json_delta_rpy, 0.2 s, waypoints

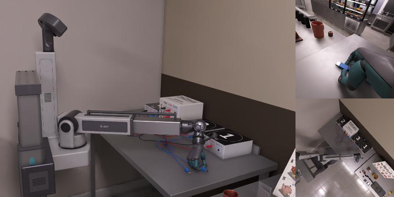R 605 -499 -4, 22 -34 -92, -90 -43 -6, 0, tips 18 33 103, 19 60 104, 6 35 85, -8 31 77, -18 32 69. Base. Camera -189 -1574 683, 40 89 -24, 92 -40 3

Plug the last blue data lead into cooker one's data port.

{"arm": {"position": {"x": 2.0, "y": 4.6, "z": 30.0}, "rotation": {"roll": 0.4, "pitch": -0.3, "yaw": 0.5}, "grip": 0.01, "thumb": {"thumb_x": 0.8, "thumb_y": 8.2, "thumb_z": -2.9}, "index": {"index_x": 1.9, "index_y": -7.8, "index_z": -3.5}, "middle": {"middle_x": 0.5, "middle_y": -3.3, "middle_z": -9.0}, "ring": {"ring_x": 0.3, "ring_y": -2.4, "ring_z": -8.4}, "little": {"little_x": 2.4, "little_y": -2.0, "little_z": -9.6}}, "base": {"forward": -0.2, "left": 0.2, "turn_left": 0.0}}
